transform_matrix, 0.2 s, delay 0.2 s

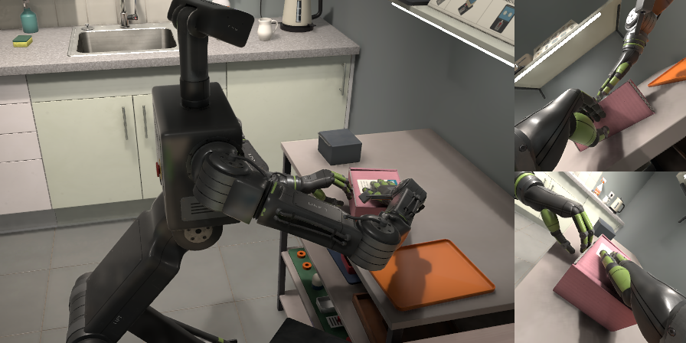R 530 29 34, 5 25 -97, 19 95 26, 34, tips 56 104 74, 26 146 93, 2 158 96, -21 148 93, -40 123 85. L 453 118 44, 77 -13 -62, -61 11 -78, 16, tips 15 -31 124, 21 -62 125, 4 -62 125, -12 -63 122, -27 -65 110. Base. Camera -118 -1146 897, 21 85 -49, 97 -23 2
right matrix: -0.980 0.193 0.055 0.530 0.201 0.947 0.253 0.029 -0.003 0.259 -0.966 0.034; gripper: 0.034; thumb: 0.056 0.104 0.074; index: 0.026 0.146 0.093; middle: 0.002 0.158 0.096; ring: -0.021 0.148 0.093; little: -0.040 0.123 0.085
left matrix: -0.169 -0.614 0.771 0.453 -0.986 0.111 -0.128 0.118 -0.007 -0.782 -0.624 0.044; gripper: 0.016; thumb: 0.015 -0.031 0.124; index: 0.021 -0.062 0.125; middle: 0.004 -0.062 0.125; ring: -0.012 -0.063 0.122; little: -0.027 -0.065 0.110
base: 0.000 0.000 0.000

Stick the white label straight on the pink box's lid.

right matrix: -0.983 0.178 0.042 0.489 0.183 0.957 0.225 0.034 0.000 0.229 -0.973 0.037; gripper: 0.028; index: 0.028 0.142 0.098; middle: 0.006 0.151 0.104; ring: -0.015 0.142 0.101; little: -0.040 0.122 0.085
left matrix: -0.169 -0.614 0.771 0.454 -0.986 0.111 -0.127 0.118 -0.008 -0.782 -0.624 0.044; index: 0.021 -0.063 0.125; ring: -0.013 -0.063 0.122
